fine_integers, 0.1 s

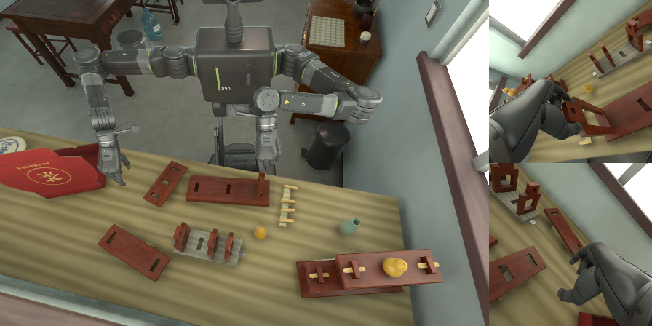R 407 -420 168, 0 0 -100, 100 0 0, 37, tips 15 11 124, 15 83 126, 6 44 75, -10 40 66, -21 39 60. L 421 91 258, 1 9 -100, -100 4 -1, 25, tips 14 -18 125, 16 -71 125, 6 -45 63, -10 -43 56, -22 -42 51. Base. Camera 827 25 947, -51 0 -86, 2 100 -1
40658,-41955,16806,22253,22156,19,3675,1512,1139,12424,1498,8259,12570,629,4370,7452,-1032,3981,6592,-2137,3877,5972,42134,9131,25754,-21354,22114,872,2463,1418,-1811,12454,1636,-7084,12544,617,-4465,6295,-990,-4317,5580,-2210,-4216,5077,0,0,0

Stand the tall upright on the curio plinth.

40640,-41949,16779,22246,22151,16,3689,1518,1120,12423,1502,8264,12568,628,4362,7453,-1038,3979,6601,-2106,3881,5979,42336,9351,25528,-21130,22295,799,1017,1559,-3345,12193,1731,-5584,12143,618,-4472,6293,-1001,-4339,5576,-2176,-4218,5067,27,4,1
